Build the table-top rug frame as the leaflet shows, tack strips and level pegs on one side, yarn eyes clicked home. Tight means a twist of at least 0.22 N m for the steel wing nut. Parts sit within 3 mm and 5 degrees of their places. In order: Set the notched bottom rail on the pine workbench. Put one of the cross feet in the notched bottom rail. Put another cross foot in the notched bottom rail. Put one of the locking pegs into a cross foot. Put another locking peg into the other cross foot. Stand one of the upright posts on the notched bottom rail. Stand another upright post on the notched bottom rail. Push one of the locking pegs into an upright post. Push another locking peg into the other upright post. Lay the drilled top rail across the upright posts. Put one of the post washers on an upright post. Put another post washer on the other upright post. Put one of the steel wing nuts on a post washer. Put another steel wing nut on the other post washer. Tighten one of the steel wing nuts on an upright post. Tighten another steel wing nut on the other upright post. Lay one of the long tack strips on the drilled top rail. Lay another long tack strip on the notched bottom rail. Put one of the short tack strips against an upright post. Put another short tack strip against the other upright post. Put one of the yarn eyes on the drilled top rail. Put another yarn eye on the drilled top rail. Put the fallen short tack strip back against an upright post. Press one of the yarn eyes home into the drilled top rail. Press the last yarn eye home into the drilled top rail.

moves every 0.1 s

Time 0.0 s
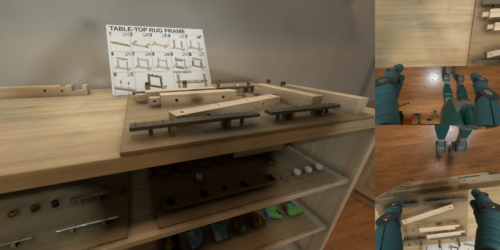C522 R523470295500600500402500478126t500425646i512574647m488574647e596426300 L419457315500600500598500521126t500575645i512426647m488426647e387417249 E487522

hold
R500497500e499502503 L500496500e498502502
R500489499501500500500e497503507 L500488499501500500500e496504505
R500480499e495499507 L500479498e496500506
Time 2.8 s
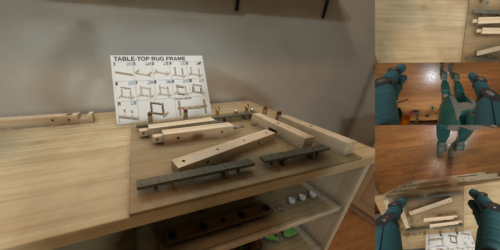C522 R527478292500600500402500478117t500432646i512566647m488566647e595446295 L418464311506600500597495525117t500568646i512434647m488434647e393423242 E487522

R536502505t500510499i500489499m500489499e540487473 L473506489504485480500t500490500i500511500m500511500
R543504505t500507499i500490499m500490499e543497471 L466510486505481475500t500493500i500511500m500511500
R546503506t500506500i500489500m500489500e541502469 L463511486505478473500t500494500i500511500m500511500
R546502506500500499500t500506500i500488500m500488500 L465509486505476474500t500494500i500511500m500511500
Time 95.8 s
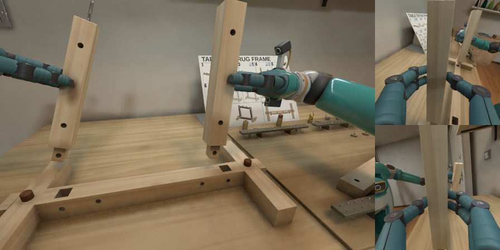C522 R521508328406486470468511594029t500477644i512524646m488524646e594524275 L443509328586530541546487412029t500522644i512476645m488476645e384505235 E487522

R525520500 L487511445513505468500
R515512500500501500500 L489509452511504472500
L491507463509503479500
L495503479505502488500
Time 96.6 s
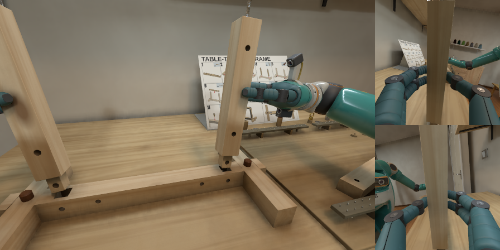C522 R526512328405486471470511595029t500477644i512524646m488524646e597525272 L438512309592490538536485408029t500522644i512476645m488476645e391528213 E487522

R501501501 L500503499501500499500
R502503501499500501500 L500507499
R502504501 L500507499
R501504500 L500505500
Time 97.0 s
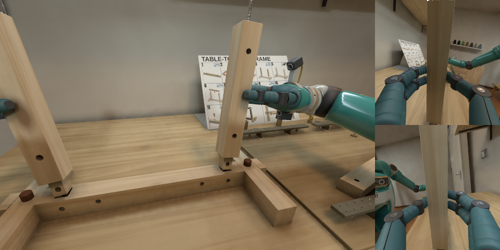C522 R527514329405485471469511595029t500477644i512524646m488524646e596525272 L438514308592489538536486408029t500522644i512476645m488476645e392529212 E487522

R500502500
R500502500 L499501500
R501501502 L498500501
R502500503 L497500502
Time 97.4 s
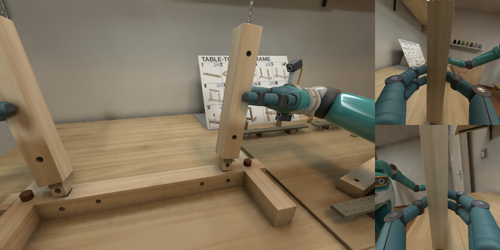C522 R527514329405485471469511595029t500477644i512524646m488523646e596525273 L438515308592489538536486408029t500522644i512476645m488476645e392529213 E487522

Rt500540479i500462480m500461478
R500501500501500499500 L500501500501500501500
R499501497502500498500 L502501498502500502500
R497501495503500498500t500541477m500462479 L504502497502501503500
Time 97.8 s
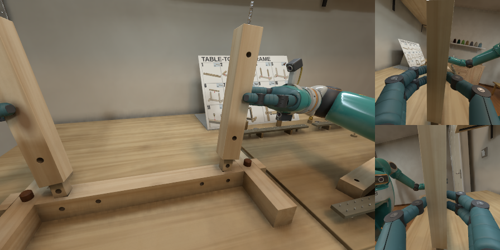C522 R527515329405487471470510595029t500476645i512522645m488522645e596525273 L438515308592490537536488408029t500522644i512476645m488476645e392529213 E487522

R496501495504500498500 L505502497503501504500
R497502495504499498500 L506501497503500504500
R498502496 L504501498
R499501498501500499500 L501500499
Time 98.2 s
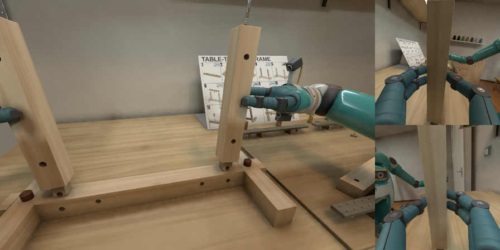C522 R526516327405490470469506595029t500476645i512522645m488522645e597525272 L440516307593493537536491407029t500522644i512476645m488476645e392529212 E487522

hold
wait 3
L500499501
L501498501
hold
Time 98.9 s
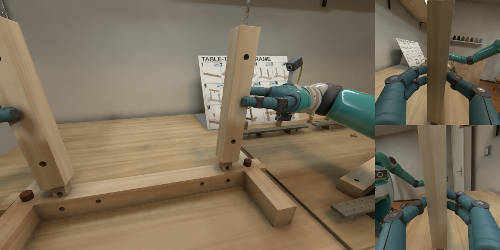C522 R526516327405491470469506595029t500476645i512522645m488522645e597525272 L440516307593493537536491407029t500522644i512476645m488476645e392529212 E487522

L500499500
hold
hold
R498501497502500499500 L503501498502500502500
R496502494504500497500 L507502496503500505500
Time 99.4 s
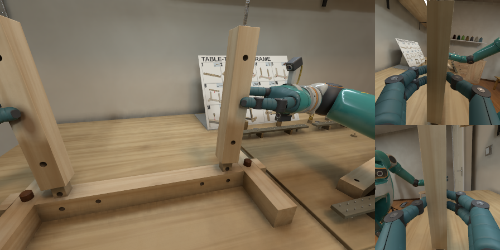C522 R525516326405492469469505595029t500476645i512522645m488522645e597525271 L441516307593494537536494407029t500522644i512476646m488476645e392529212 E487522

R496503493505500497500 L507504495503500505500
R497504494504500498500 L505505496503500504500
R498507495503500498500 L504507497502500503500
R498508497 L504508498501500502500
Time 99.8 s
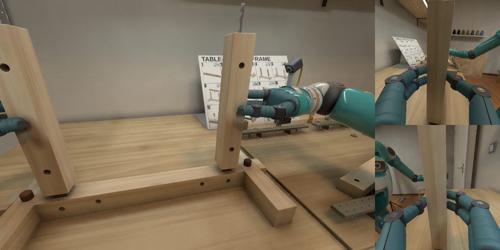C522 R524519324405498469469500595029t500476645i512522645m488522645e598526270 L443519305593499537537499407029t500522644i512476645m488476645e392529210 E487522

R499507498 L502507499
R500505499500500500500 L501506500t500460477i500537481m500538481
R500504500 L500504500
L500503500
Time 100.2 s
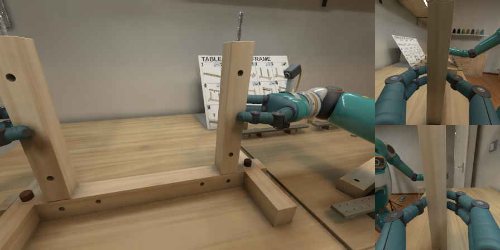C522 R524521324405498469469500595029t500476645i512522645m488522645e598527269 L443521305593499537537499407029t500522644i512476645m488476645e393530210 E487522

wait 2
R500501500t500534485i500472488m500471487 Lt500468485i500529488m500529488
Rt500512496i500490497m500489497 Lt500488496i500511497m500511497
Rt500499500i500501500m500501500 Lt500501500i500499500m500499500
Rt500498500i500502500m500502500 Lt500502500i500498500m500498500
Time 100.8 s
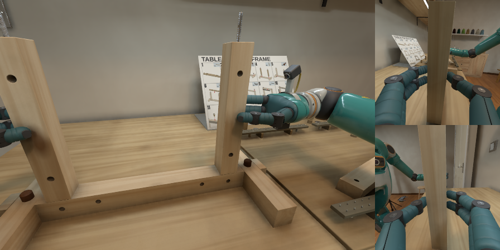C522 R524521324405498469469500595033t500474645i512524646m488524646e598527269 L443521305593499537537499407033t500525644i512475646m488475646e393530210 E487522

Rt500497500i500503500m500503500 Lt500502500i500497500m500497500
Rt500497500i500503500m500503500 Lt500503500i500496500m500496500
Rt500492500i500508500m500508500 Lt500509500i500493500m500493500
Lt500508501i500494501m500494501
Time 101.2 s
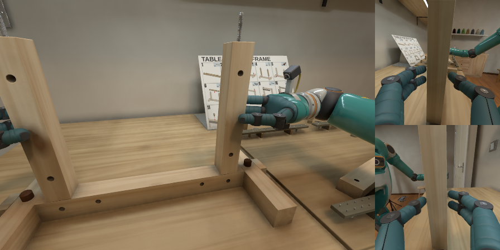C522 R524521324405498469469500595041t500470645i512528646m488528646e598527269 L443521305593499536536499407041t500529644i512471646m488471646e393530210 E487522

R500499500i500505501m500505501
Ri500503501
R501500500m500501501 L499500499t500501500i500499500m500499500
R508500502m500501500 L493500497t500501500
R516500505 L485500495
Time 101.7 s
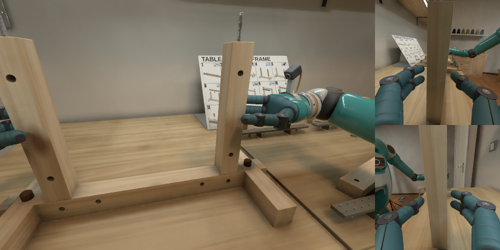C522 R525521324405498469469500595052t500465645i512534647m488534647e598527269 L442521305593499537537499407051t500535645i512467647m488466647e392530209 E487522

R524499509e501496503 L477500492
R528496513497501501500e498497505 L473499493501502502500
R523483520489505507500e496498505 L474496505504507511500
R515469528481510513500 L478492521508512520500
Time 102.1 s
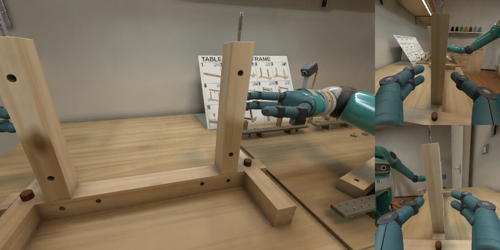C522 R536518330404491473472506596052t500465645i512534647m488534647e598525272 L432521303595504532532504405052t500535645i512466647m488466647e388525211 E487522

R508462532475512515500 L483489530509515525500
R504463532472511516500 L488490532509515527500
R503464531471510517500 L491489532509515528500
R503468530470509517500 L492489531509514528500
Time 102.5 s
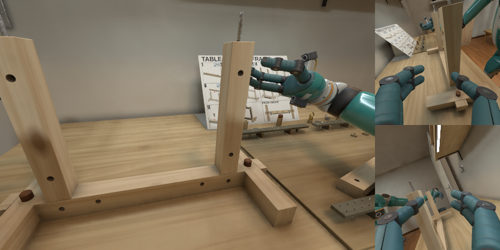C522 R538501344407463497482539590052t500465645i512534647m488534647e595527271 L426517316592538514504525403052t500535645i512466647m488466647e385507236 E487522

R503473529470507517500 L492489531509514529500
R503477529469506517500 L493489530509513529500
R502481528469505516500 L494489529509513529500
R502484527469503516500 L494490529508512530500
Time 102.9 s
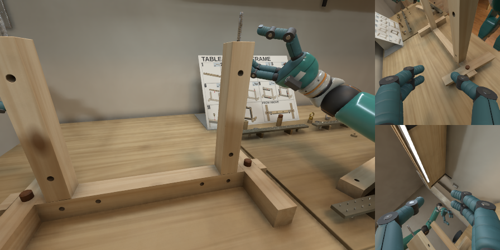C522 R540491356418448523476568570052t500465645i512534647m488534647e593530268 L423514327573568505476533409052t500535645i512466647m488466647e391488254 E487522

R501487527469503516500 L495490529508511531500
R501491526469503516500 L496491528507510531500
R499496525469502515500 L495491528507508531500
R498498524469502515500 L495491528507507531500
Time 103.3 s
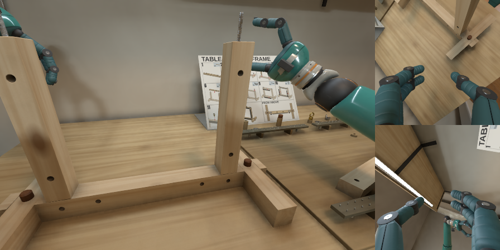C522 R541486370433448553457585529052t500465645i512534647m488534647e594531267 L419511341531595505445522419052t500535645i512466647m488466647e402473266 E487522

R497501523468502515500 L496492524505505527500
R496503522468502515500 L497494518504503520500
R494506520468502515500 L498497510503502511500
R493509518468502514500 L499499503501500504500
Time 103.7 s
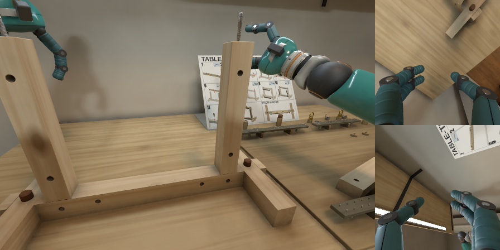C522 R539487379443462573440580495052t500465645i512534647m488534647e601525269 L417508349502599510436509424052t500535645i512466647m488466647e410467271 E487522

R491512516468503514500
R491514514468504513500e516464519 L501500500500500500500
R489517511468505512500e510464520
R488519509467506512500e504464521
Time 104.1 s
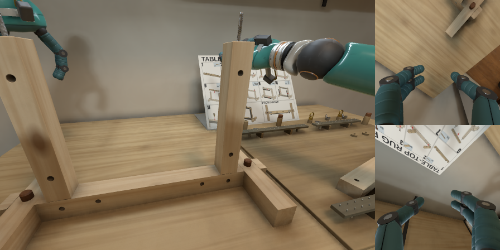C522 R534495386452494588423551461052t500465645i512534647m488534647e608510277 L417508350500599510436508424052t500535645i512466647m488466647e410467271 E487522

R487519506467507511500e498467522
R485521503467507510500
R484522500467508509500
R483520497467509508500
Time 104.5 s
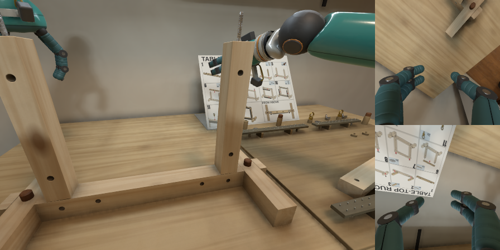C522 R527504388459531586413516453052t500465645i512534647m488534647e605498287 L417508350500599510436508424052t500535645i512466647m488466647e410467271 E487522

R481521493467510507500
R480521490467511505500
R480520487467512503500
R479519484467514502500
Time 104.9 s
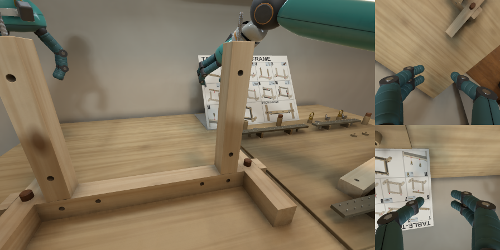C522 R519515383468567567406488467052t500465645i512534647m488534647e592493295 L417508350500599510436508424052t500535645i512466647m488466647e410467271 E487522

R479518481468515500500
R478516479469515497500
R477514477469516495500
R477512476471516493500
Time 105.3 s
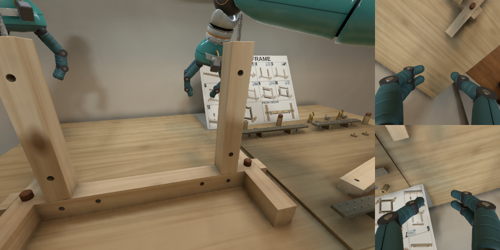C522 R509523373482592534402482497052t500465645i512534647m488534647e572487302 L417508350500599510436508424052t500535645i512466647m488466647e410467271 E487522

R481509479475513493500
R485506483481510495500
R492504490489506497500 L500500500
hold
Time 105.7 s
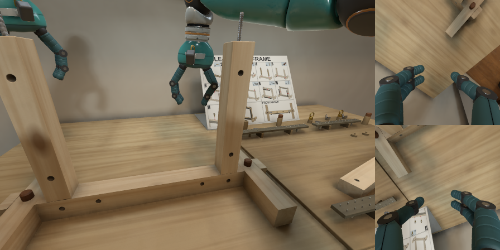C522 R503526365492599509402491515052t500465645i512534647m488534647e554481304 L417508350500599510436508424052t500535645i512466647m488466647e410467271 E487522

hold
hold
hold
hold
B500499500
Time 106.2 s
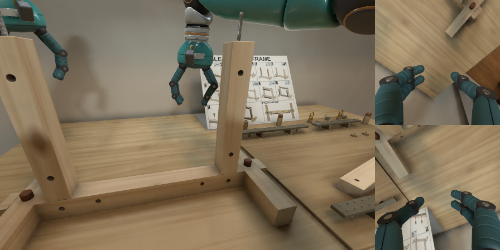C522 R503526365493599507402492515052t500465645i512534647m488534647e554481304 L417508350500599510436508424052t500535645i512466647m488466647e410467271 E487522

B500498500
B501496499
B501493499
B501491499
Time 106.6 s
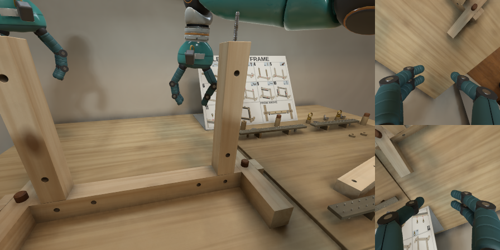C522 R503526365493599508402492515052t500465645i512534647m488534647e553481303 L417508350500599510436508424052t500535645i512466647m488466647e410467271 E487522

B501489499
B501487498
B501485498
B502482498
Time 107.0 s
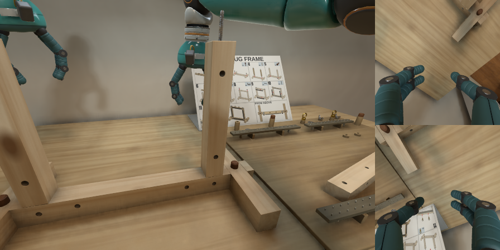C522 R503526365493599508402492515052t500465645i512534647m488534647e554481304 L417508350500599510436508424052t500535645i512466647m488466647e410467271 E487522

B502480498
B502479497
B502477497
B503475497
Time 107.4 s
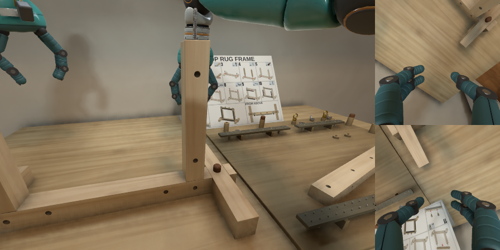C522 R503526365493599508402492515052t500465645i512534647m488534647e553481303 L417508350500599510436508424052t500535645i512466647m488466647e409467270 E487522

B503473496
B503471496
B503470496
B503469496
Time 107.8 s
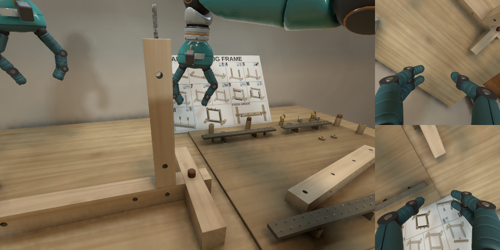C522 R503526365493599508402492515052t500465645i512534647m488534647e552481303 L417508350500599510436508424052t500535645i512466647m488466647e409467270 E487522

B503467496
B503466496
B504465496
B504464495
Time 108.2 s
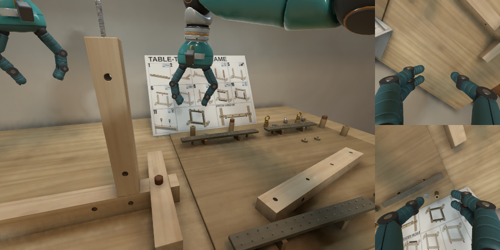C522 R503526365493599508402492515052t500465645i512534647m488534647e552481303 L417508350500599510436508424052t500535645i512466647m488466647e408467270 E487522

B504462495
B503462495
B503461495
B504461495
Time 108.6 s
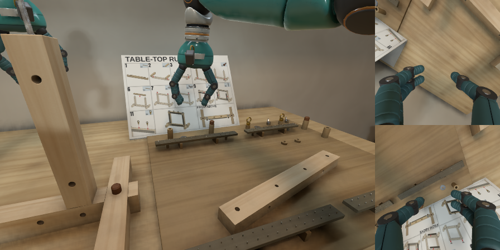C522 R503526365493599508402492515052t500465645i512534647m488534647e554481304 L417508350500599510436508424052t500535645i512466647m488466647e410467271 E487522

B504460495
B504460495
B504460495
B504460495
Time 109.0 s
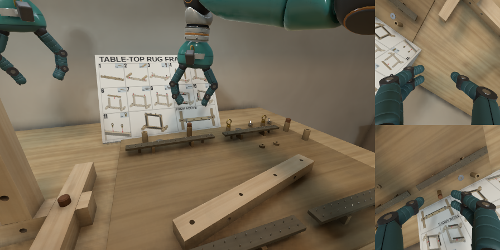C522 R503526365493599508402492515052t500465645i512534647m488534647e551481303 L417508350500599510436508424052t500535645i512466647m488466647e408467270 E487522

B504460495
B504460495
B504460495
B504461495
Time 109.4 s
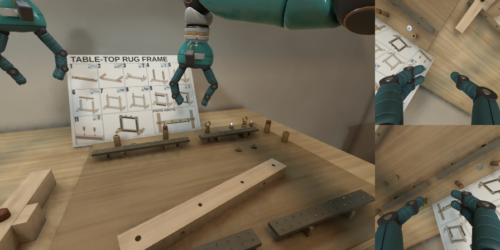C522 R503526365493599508402492515052t500465645i512534647m488534647e552481303 L417508350500599510436508424052t500535645i512466647m488466647e408467270 E487522

B504461495
B504462495
B504463495
B503464496
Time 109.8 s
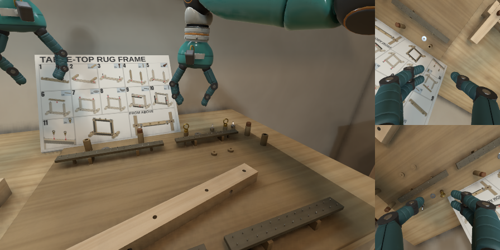C522 R503526365493599508402492515052t500465645i512534647m488534647e552481303 L417508350500599510436508424052t500535645i512466647m488466647e408467270 E487522

B503465496
B503466496
B503467495
B503469496
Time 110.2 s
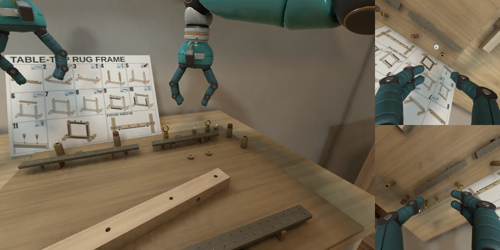C522 R503526365493599508402492515052t500465645i512534647m488534647e552481303 L417508350500599510436508424052t500535645i512466647m488466647e409467270 E487522

B503470496
B503472497
B503473497
B503475497
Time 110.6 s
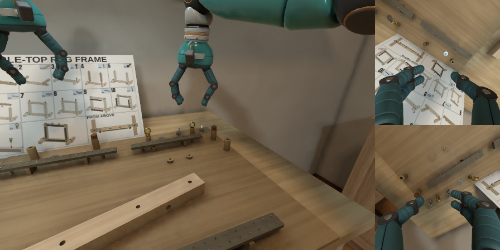C522 R503526365493599508402492515052t500465645i512534647m488534647e552481303 L417508350500599510436508424052t500535645i512466647m488466647e409467270 E487522

B502477497
B502479497
B502480497
B502482498
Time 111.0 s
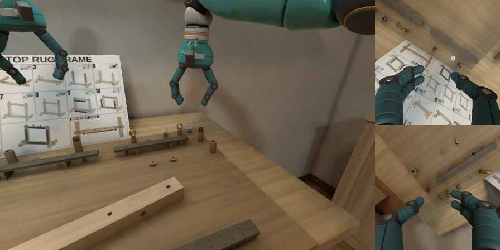C522 R503526365493599508402492515052t500465645i512534647m488534647e553481303 L417508350500599510436508424052t500535645i512466647m488466647e409467270 E487522

B502485498
B501487498
B501489498
B501491499
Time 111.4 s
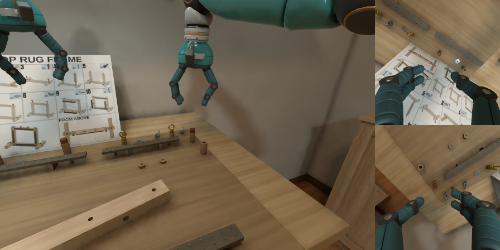C522 R503526365493599508402492515052t500465645i512534647m488534647e554481304 L417508350500599510436508424052t500535645i512466647m488466647e410467271 E487522

B501494500
B500496500
hold
hold
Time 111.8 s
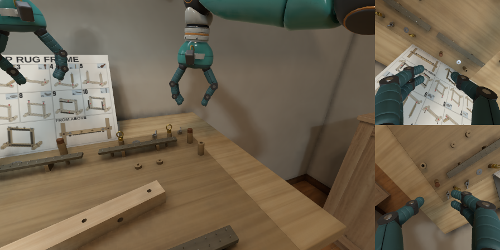C522 R503526365493599508402492515052t500465645i512534647m488534647e554481304 L417508350500599510436508424052t500535645i512466647m488466647e410467271 E487522

hold
hold
hold
hold
R499514500t500501500i500498500m500498500 L500518500t500499500i500502500m500502500
